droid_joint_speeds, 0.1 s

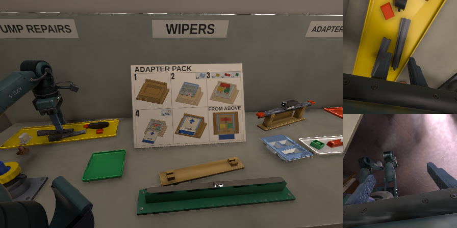R joints 10 132 22 115 -38 97 -147, 285 -304 260, 0 0 -100, 0 -100 0, 110. L joints 130 99 -108 75 -102 109 -59, 281 677 65, 0 0 -100, -55 -83 0, 36. Torso joints 249. Base. Head 33 29. Camera 106 49 384, 73 48 -49, 54 -84 0

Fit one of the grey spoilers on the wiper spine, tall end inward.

[0.00, 0.00, 0.00, 0.00, 0.00, 0.00, 0.00, 0.00, -0.04, 0.04, -0.03, -0.05, 0.00, -0.08, -0.05, 0.68, -0.001, 0.000, 0.000, 0.00, 0.00, 0.00]
